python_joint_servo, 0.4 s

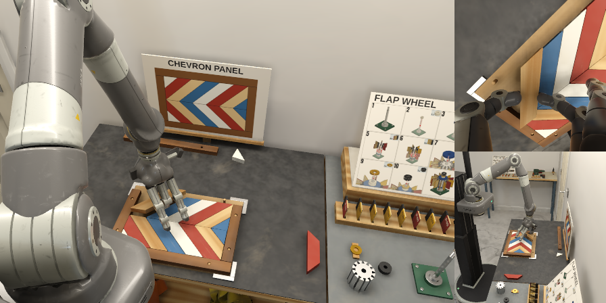R joints -33 55 -16 114 28 22 107, 482 126 904, -4 -7 -100, -53 -84 8, 27, tips 0 -28 158, 30 111 168, 0 22 160, -30 111 167. Torso joints 969. Base. Camera -117 -325 1794, 68 26 -69, 38 -92 3
arm.servo_j([-0.571, 0.955, -0.276, 1.995, 0.492, 0.380, 1.874])
arm.gripper.move(0.027)
arm.move_thumb(0.000, -0.028, 0.158)
arm.move_index(0.030, 0.111, 0.168)
arm.move_middle(0.000, 0.022, 0.160)
arm.move_ring(-0.030, 0.111, 0.167)
torso.move(0.969)
base.move(0.000, 0.000, 0.000)

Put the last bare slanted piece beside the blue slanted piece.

arm.servo_j([-0.538, 0.988, -0.242, 1.985, 0.523, 0.335, 1.866])
arm.gripper.move(0.012)
arm.move_thumb(0.000, -0.025, 0.157)
arm.move_middle(0.000, 0.019, 0.159)
